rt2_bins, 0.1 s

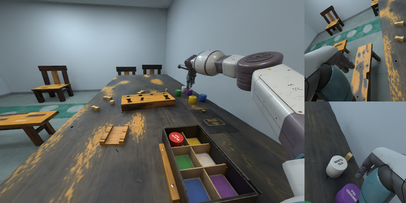R 816 -866 1063, 0 -1 -100, 34 -94 1, 45, tips 21 13 153, 21 103 155, 9 54 93. L 649 250 1286, 0 0 -100, -100 0 0, 119, tips 21 14 152, 30 -130 154, 6 -130 154. Base. Head -34 24. Camera 239 -52 1324, 76 -51 -41, -56 -83 0

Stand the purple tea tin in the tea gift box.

0 128 129 126 128 128 128 158 128 128 128 128 128 128 128 128 128 128 128 128 128 128 128 0 128 128 128 128 128 128 128 128 128 128 128 128 128 128
